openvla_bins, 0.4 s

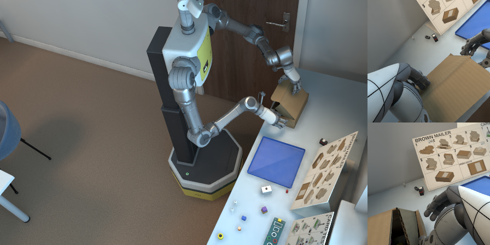R 569 -27 2082, 74 8 67, 45 69 -57, 39, tips 14 24 134, 25 79 135, 7 79 135, -12 79 131. L 598 -207 2101, -11 42 90, -79 -59 18, 84, tips 11 -5 135, 25 -106 136, 7 -106 135, -11 -103 131. Base. Camera 2587, -15 -59 -79

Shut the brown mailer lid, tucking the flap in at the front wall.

128 128 128 128 128 128 136 128 128 128 128 128 128 128 128 128 128 128 128 136 138 135 108 149 116 186 128 127 128 128 129 128 128 129 128 128 129 128 128 128 128
